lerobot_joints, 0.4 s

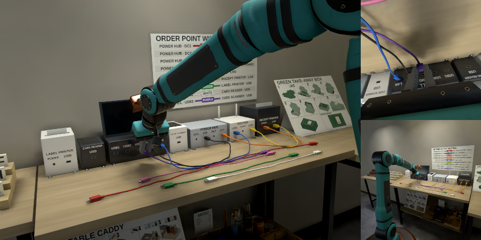R joints -19 8 106 -9 32 15, 799 232 60, 56 10 -82, -18 98 0, 16. Camera -97 413 330, 93 -32 -19, -34 -94 -5
{"j1.pos": -18.9, "j2.pos": 7.6, "j3.pos": 105.9, "j4.pos": -9.3, "j5.pos": 32.2, "j6.pos": 15.0, "grip.pos": 14}

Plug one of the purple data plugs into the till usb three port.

{"j1.pos": -19.3, "j2.pos": 9.7, "j3.pos": 104.0, "j4.pos": -14.1, "j5.pos": 32.4, "j6.pos": 22.4, "grip.pos": 0}
